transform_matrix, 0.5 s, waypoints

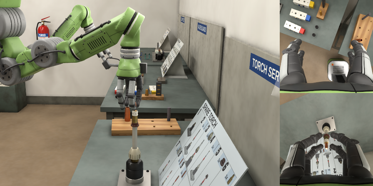R 454 -499 1059, 0 0 -100, 56 83 0, 21, tips 18 -18 147, 18 19 147, -18 17 146, -18 -17 146. L 535 273 1096, 46 0 -89, 0 -100 0, 126, tips 18 74 147, 18 -74 147, -18 -74 147, -18 74 147. Base. Camera 177 -1447 1363, 30 92 -26, 95 -31 1
right matrix: -0.826 0.564 0.001 0.454 0.564 0.826 0.002 -0.499 0.000 0.002 -1.000 1.059; gripper: 0.021; thumb: 0.018 -0.018 0.147; index: 0.018 0.019 0.147; middle: -0.018 0.017 0.146; ring: -0.018 -0.017 0.146
left matrix: 0.888 -0.004 0.460 0.535 -0.005 -1.000 0.000 0.273 0.460 -0.003 -0.888 1.096; gripper: 0.126; thumb: 0.018 0.074 0.147; index: 0.018 -0.074 0.147; middle: -0.018 -0.074 0.147; ring: -0.018 0.074 0.147
base: 0.000 0.000 0.000

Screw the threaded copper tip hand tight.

right matrix: -0.843 -0.537 -0.004 0.453 -0.537 0.843 0.005 -0.519 0.001 0.007 -1.000 1.058; middle: -0.018 0.018 0.147; ring: -0.018 -0.018 0.146
left matrix: 0.888 -0.004 0.461 0.535 -0.004 -1.000 0.000 0.273 0.461 -0.002 -0.888 1.096
